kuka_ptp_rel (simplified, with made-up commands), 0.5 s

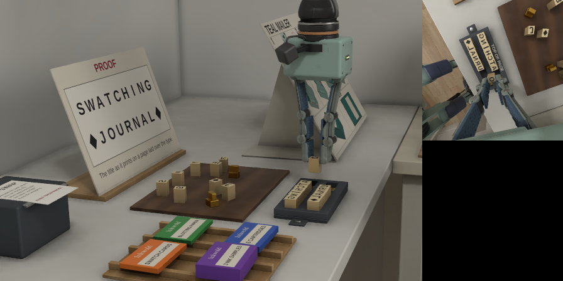R joints -20 15 -4 131 2 34 104, 368 98 81, 0 0 -100, 100 2 0, 17. Torso joints 317. Camera -37 1144 377, 49 -84 -24, -87 -49 -3

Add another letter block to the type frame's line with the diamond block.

PTP_REL {A1 -0.46, A2 -0.93, A3 1.70, A4 3.12, A5 -0.43, A6 -2.18, A7 -3.70}
GRIP(11.1)
